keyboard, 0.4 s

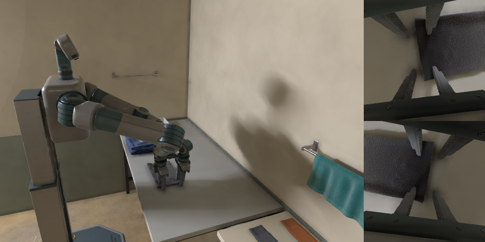R -102 881 1203, 1 99 15, 38 14 -91, 49. L 2 882 1247, -11 99 11, -36 -14 92, 48. Base. Camera 900, 1 36 93, 100 -2 0

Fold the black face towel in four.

R> f3 s1 L> f1 w1
